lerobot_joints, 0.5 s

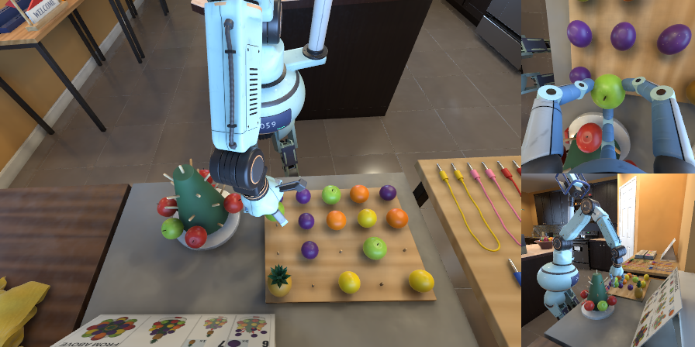R joints 19 36 106 20 45 5, 413 -96 852, -12 26 -96, 75 -61 -26, 45, tips 0 -31 146, 26 15 146, -26 15 146. Torso joints 278. Base. Camera 721 -166 1426, -60 10 -80, 25 97 -7
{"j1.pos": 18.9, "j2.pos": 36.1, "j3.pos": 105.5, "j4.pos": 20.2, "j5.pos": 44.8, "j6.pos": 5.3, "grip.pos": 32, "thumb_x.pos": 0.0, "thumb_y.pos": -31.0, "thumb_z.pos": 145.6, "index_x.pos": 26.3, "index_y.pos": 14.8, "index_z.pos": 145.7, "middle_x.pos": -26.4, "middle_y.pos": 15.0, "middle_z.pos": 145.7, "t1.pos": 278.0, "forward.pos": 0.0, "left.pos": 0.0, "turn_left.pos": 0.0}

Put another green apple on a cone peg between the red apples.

{"j1.pos": 32.4, "j2.pos": 22.0, "j3.pos": 120.0, "j4.pos": 28.5, "j5.pos": 51.1, "j6.pos": -6.5, "grip.pos": 21, "thumb_x.pos": 0.0, "thumb_y.pos": -14.0, "thumb_z.pos": 139.6, "index_x.pos": 5.3, "index_y.pos": 2.8, "index_z.pos": 135.7, "middle_x.pos": -5.5, "middle_y.pos": 2.0, "middle_z.pos": 135.8, "t1.pos": 278.0, "forward.pos": 0.0, "left.pos": 0.1, "turn_left.pos": 0.0}
